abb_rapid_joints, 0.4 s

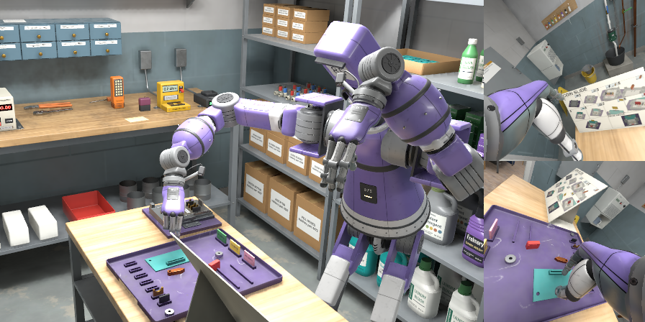R joints 121 94 -113 101 112 -41 -44, 420 -423 77, 0 1 -100, 80 59 0, 14, tips 15 27 124, 15 67 126, 6 43 74, -10 40 66. L joints 125 25 -47 85 59 -114 43, 568 123 454, 0 0 -100, -100 0 0, 96, tips 15 12 123, 21 -106 124, 4 -106 125, -13 -107 122. Torso joints 415. Base. Camera 1483 504 834, -78 -52 -35, -57 82 4
T_ROB_R: MoveAbsJ [121.0,94.4,-112.8,101.4,112.4,-40.9,-44.2], vmax, fine, tool0;
T_ROB_R: g_MoveTo 13.8;
T_ROB_R: Set_thumb [15.1,26.5,124.5];
T_ROB_R: Set_index [15.5,67.3,125.8];
T_ROB_R: Set_middle [6.4,43.4,73.9];
T_ROB_R: Set_ring [-9.8,40.2,65.9];
T_ROB_L: MoveAbsJ [125.5,24.9,-47.1,84.7,58.7,-113.7,43.1], vmax, fine, tool0;
T_ROB_L: g_MoveTo 96.0;
T_ROB_L: Set_thumb [15.1,12.0,123.1];
T_ROB_L: Set_index [21.1,-105.7,124.2];
T_ROB_L: Set_middle [4.0,-106.2,125.3];
T_ROB_L: Set_ring [-12.5,-106.9,121.5];
Set_torso [415.2];
Set_base [0.0,0.0,0.0];

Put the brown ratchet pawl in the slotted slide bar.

T_ROB_R: MoveAbsJ [121.5,72.8,-118.0,83.9,132.5,-45.7,-69.2], vmax, fine, tool0;
T_ROB_R: g_MoveTo 13.5;
T_ROB_R: Set_thumb [15.2,26.3,124.5];
T_ROB_R: Set_index [15.5,67.4,125.5];
T_ROB_R: Set_middle [6.6,43.5,73.2];
T_ROB_R: Set_ring [-9.9,40.6,65.2];
T_ROB_L: MoveAbsJ [125.8,24.8,-47.0,84.7,58.7,-113.9,43.1], vmax, fine, tool0;
Set_torso [413.9];
Set_base [-0.1,-0.1,0.0];
